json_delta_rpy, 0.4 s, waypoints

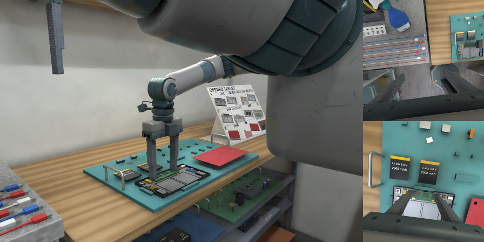R 504 -32 32, 0 0 -100, -3 -100 0, 79. L 439 366 350, 0 0 -100, 0 -100 0, 128. Base. Camera -35 497 345, 65 -74 -20, -75 -66 0

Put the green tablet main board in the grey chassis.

{"right": {"position": {"x": 0.2, "y": 0.2, "z": 0.2}, "grip": 0.73}, "left": {"position": {"x": -0.2, "y": -0.2, "z": 0.1}, "rotation": {"roll": 0.1, "pitch": -0.1, "yaw": 0.0}}, "base": {"forward": 0.2, "left": 0.1, "turn_left": 0.0}}
